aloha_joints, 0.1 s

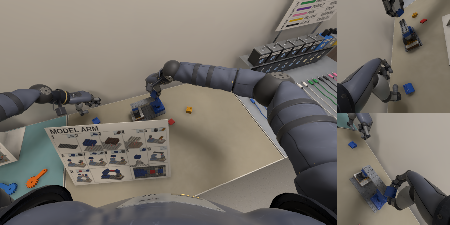R joints 74 12 -93 77 60 -46 27, 580 88 152, 0 0 -100, 67 74 0, 26, tips 14 25 124, 23 65 125, 6 66 125, -10 42 56, -22 41 51. L joints 65 72 -95 84 119 -33 -55, 508 404 94, 0 0 -100, -71 70 0, 22, tips 16 -21 106, 17 -73 108, 6 -44 74, -10 -40 66, -21 -39 60. Torso joints 834. Base. Head 2 57. Camera 120 2 691, 54 2 -84, 3 -100 0
[1.133, 1.260, -1.650, 1.472, 2.079, -0.578, -0.967, 0.23, 0.016, -0.021, 0.106, 0.017, -0.073, 0.108, 0.006, -0.044, 0.074, -0.010, -0.040, 0.066, -0.021, -0.039, 0.060, 1.296, 0.208, -1.630, 1.351, 1.051, -0.802, 0.469, 0.27, 0.014, 0.025, 0.124, 0.023, 0.065, 0.125, 0.006, 0.066, 0.125, -0.010, 0.042, 0.056, -0.022, 0.041, 0.051, 0.834, 0.000, 0.000, 0.000, 0.029, 0.999]

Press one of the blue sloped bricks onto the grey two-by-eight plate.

[1.133, 1.261, -1.650, 1.473, 2.080, -0.578, -0.967, 0.23, 0.017, -0.021, 0.107, 0.017, -0.073, 0.108, 0.006, -0.044, 0.074, -0.010, -0.040, 0.066, -0.021, -0.040, 0.059, 1.280, 0.081, -1.613, 1.317, 0.874, -0.921, 0.759, 0.12, 0.017, 0.049, 0.116, 0.022, 0.052, 0.121, 0.006, 0.057, 0.121, -0.010, 0.043, 0.056, -0.021, 0.041, 0.051, 0.834, 0.000, 0.000, 0.000, 0.029, 0.999]
